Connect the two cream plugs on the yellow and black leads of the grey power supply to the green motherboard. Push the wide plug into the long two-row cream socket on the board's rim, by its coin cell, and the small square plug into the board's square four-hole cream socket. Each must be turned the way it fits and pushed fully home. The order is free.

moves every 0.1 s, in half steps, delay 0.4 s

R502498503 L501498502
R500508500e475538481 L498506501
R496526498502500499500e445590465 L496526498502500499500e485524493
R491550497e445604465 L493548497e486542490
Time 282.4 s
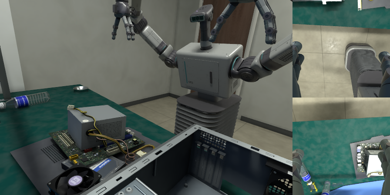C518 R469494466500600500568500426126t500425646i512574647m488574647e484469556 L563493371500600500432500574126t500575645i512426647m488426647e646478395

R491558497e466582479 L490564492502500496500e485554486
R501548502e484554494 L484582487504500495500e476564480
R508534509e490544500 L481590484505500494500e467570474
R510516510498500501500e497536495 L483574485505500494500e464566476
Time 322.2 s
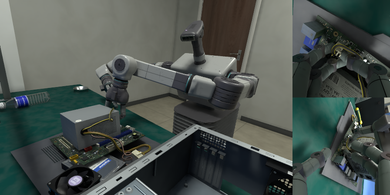C518 R466568438542544420497413451034t500474645i512525646m488525646e461547580 L468578407480598491595517473000t500506643i512483648m488505642e574538396

Rt500504500i500496500m500496500 L503500501498500501500t500512501i500499498m500478504
Rt500504500i500496500m500496500 L501500502496500505500t500517502i500495498m500475504
Ri500498500m500499500 L501500502495500506500t500518503i500494499
Rt500512496i500491498m500491498 L501500502493500507500t500517503m500488502
Rt500501500i500499500m500499500 L503500501493498507500t500516503i500498500m500492501
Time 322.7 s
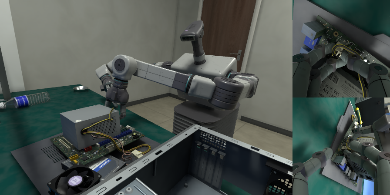C518 R465568438542544420497413451028t500477645i512522646m488522646e461547580 L468578407480597491595517473000t500507643i512483648m488502642e574538396

Rt500511496i500491497m500491497 L504498499491498508500t500514503m500493501
Rt500495502i500502501m500502501 L507490500492498510500t500512502
L510480500494498509500t500511502m500494500
L516464499498492504500t500509502
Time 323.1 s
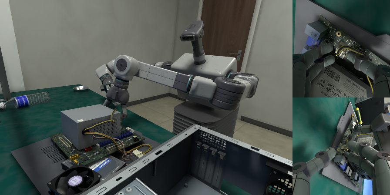C518 R466568438542544420497413451015t500485644i512516646m488517645e461547580 L467578408475596487594520472023t500520644i512478646m488481646e575538395

L522452500502484499500m500497500
L532442500508474497500t500503501e501472502
R503496501 L542440498511468495500t500500501m500502500
R508494497 L555440489513462494500t500498500m500503500
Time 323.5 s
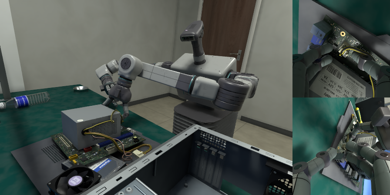C518 R465568438542544420497413451017t500482645i512516646m488517646e461547580 L468576408470594482593524473034t500528646i512478646m488476647e577538393

R516488491498502501500 L561446480515458490500t500498500m500504500
R531480478498504504500 L560460464515456490500t500498499
R543470468499506506500 L559474448515456490500t500499499
R557466459497506507500e491480465 L560484435516456491500e529494482
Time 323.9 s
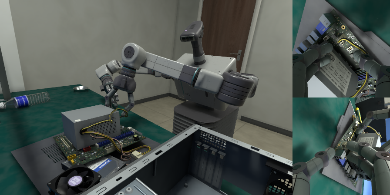C518 R465568438542544420497413451020t500481645i512517646m488518646e461547580 L474565407476595482597523492036t500529647i512478646m488475646e579533393

R561466451496508508500e491476458 L558488429516456491500t500499500e535476483
R561470444496508508500e490478446 L554490424515458490500e533478487
R561474436497506507500e489482435 L548496418513460491500e522492490
R559482430496506505500e491486426 L535510410513466491500e508508494
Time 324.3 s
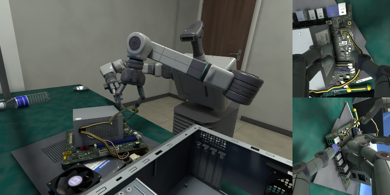C518 R472564433538544419497413452020t500481645i512517646m488518646e460546577 L486559399487598487596516525029t500524645i512478646m488478646e584530389

R556490425496506505500e493490420 L521526408512470492500e496514498
R553490425496508505500 L513532409508474494500i500497501
R553488425496508505500 L509542414507478495500t500499500i500492503m500499500
R554488427496506505500 L504548434505486497500i500494502
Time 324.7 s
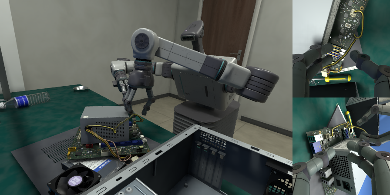C518 R484559421532544416500411454020t500481645i512517646m488518646e458540568 L497558384495600495585507553028t500524646i512479646m488478646e592527386

R548486436496506505500 L501536463502492499500i500499501
R542486452496504505500 L499526481m500496501
R529492468498504504500 L499520491i500501500
R513496484 Lm500495501
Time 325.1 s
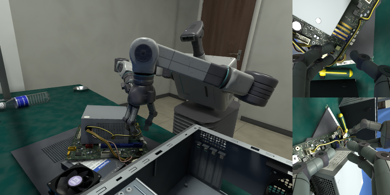C518 R494558405527543414501410456020t500481645i512517646m488518646e457539552 L499566367500600502575499566027t500523646i512478647m488480646e592530385

Lm500495501
L502496499m500494501
hold
Lm500494501
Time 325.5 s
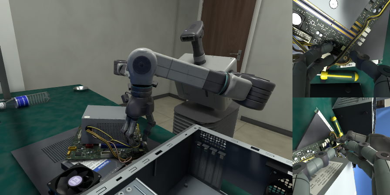C518 R501556396523542412502410457020t500481645i512517646m488518646e459541539 L498572363500600502573499568027t500523646i512478647m488480646e591533385

R503498501
R504498502t500502500i500498500m500498500 Lt500497500i500504500m500500501
R506504508503504501500t500504500i500496500m500496500 L502496499t500495500i500506499m500504500
R506510515508508502500t500504500i500496500e501500502 Lt500495500i500506500m500505500
R509518528514516503500t500504500i500496500m500496500e501500502 L500498500t500495500i500506500m500505500
R513524537517524503500t500504500i500496500m500496500e499500503 L498496501t500495500i500505500m500504500
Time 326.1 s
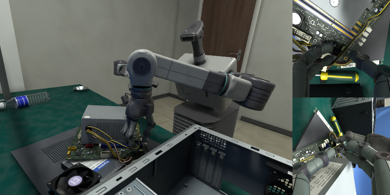C518 R501556395523542412502410457020t500481645i512517646m488518646e459541538 L498572363500600502573499568027t500523646i512478647m488478647e591533385

R516534545521528502500t500504500i500496500m500496500 L498500501t500494500i500506500m500504501
R513534544522530504500t500504500i500495500m500496500 L497498499t500494500i500506500m500505500
R514534546522530504500t500504500i500495500m500496500 L496496501500500500500t500493499i500506500m500506500
R516536547524530503500t500504500i500495500m500496500 L497496502t500492499i500506500m500507499
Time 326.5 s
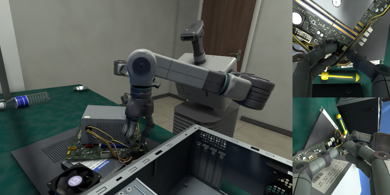C518 R502559399516548414499413451011t500485645i512513646m488514646e459541539 L498572363500600502573499568015t500517646i512485647m488485646e591533385

R511536541521528502500t500504500i500495500m500496500 Lt500497499i500506500m500507499
R505538533519526504500t500504500m500495500 L498498501i500506500m500508499
R498542521518522502500t500503499i500498499m500498499e506498477 L497494502i500506500m500508499
R492544513516518501500t500506497i500495498m500495498e505500479 L496486505m500508499
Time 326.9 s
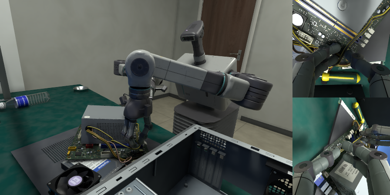C518 R504567409497561421489421440001t500490645i512508647m488509646e459541539 L497572362500600502573498568007t500514647i512492647m488488648e589533386

R486538505511514502500t500510495i500492496m500493496 L494468509t500495498i500502499m500504498
R483532504508510502500t500507497i500494498m500495498 L489452512t500490496i500504497m500506497
R481520504506506501500t500501500i500498500m500499500 L484438519t500486495i500507496m500508496
R478508503i500499500 L479428526t500484493i500509495m500510495
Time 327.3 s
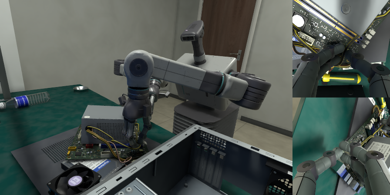C518 R504576415483571432479430432000t500494645i512504646m488505646e460540535 L496572362500600502573498568003t500515647i512498647m488493648e588533386

R477500509 L477428537t500485494m500509496
R476496514500500500500i500498499 L477440545e458466538
R472496519 L477456552
R469496519 L480468555i500509496
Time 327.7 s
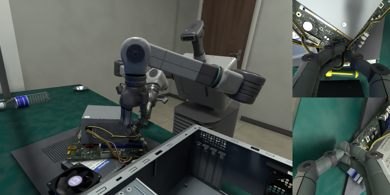C518 R500582416478574437476433430000t500495645i512504646m488504646e460541533 L493563365500600502573498568000t500513647i512498647m488495647e585529389

R468494520 L481482554
R466494518e494496531 L483488550
R468494517t500502499 L483492543
R468494517 L484494537
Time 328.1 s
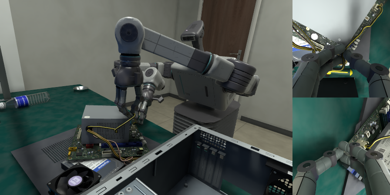C518 R495582418478574437476433430000t500495645i512504646m488504646e459541537 L488552374500600502573499568000t500512646i512498647m488496646e579522395

R468494517 L486496529
R467494515 L485498527
R467492513 L487498523
R466492511 L489498520
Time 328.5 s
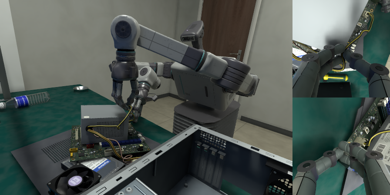C518 R489582422478574437476433430000t500495645i512504646m488503646e458541544 L484550383500600502573499568000t500512646i512498647m488496646e576521398

R466494511 L491498516
R468496510 L492498513
R476496507 L492498510
R485496506 L497498507
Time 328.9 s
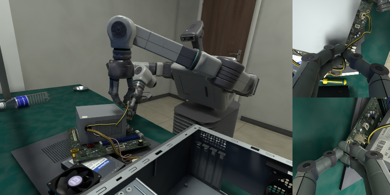C518 R483581425478574437476433430000t500495645i512504646m488503646e457541549 L481550388500600502573499568000t500512646i512498647m488496646e572521401

R492496503 L501498504
hold
hold
hold
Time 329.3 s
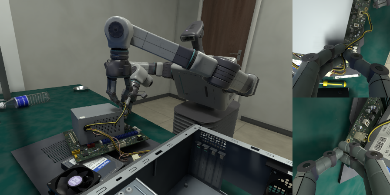C518 R477581426478574437475433430000t500495645i512504646m488503646e457541554 L478550391500600502573499568000t500512646i512498647m488496646e570521403

hold
hold
L506496501
hold
